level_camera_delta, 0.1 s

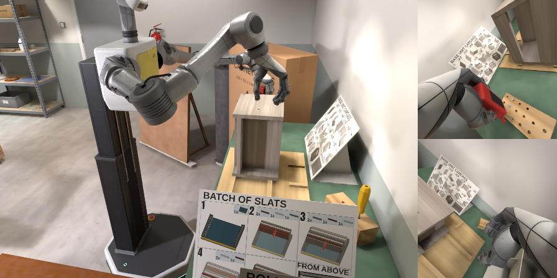R 180 323 924, -17 98 4, 98 18 -4, 43, tips 14 21 134, 25 80 135, 7 81 136, -11 81 131. L 292 556 1620, 2 100 0, -68 1 73, 35, tips 14 -25 134, 27 -75 136, 8 -77 136, -11 -69 131. Base. Camera 1509, -1 45 89, 100 3 0

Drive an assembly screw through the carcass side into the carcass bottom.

R500500500500500500501t500499500i500500500m500500500r500501500 L500501501500500500485t498451477i496529489m498520492r500504499 B500500500
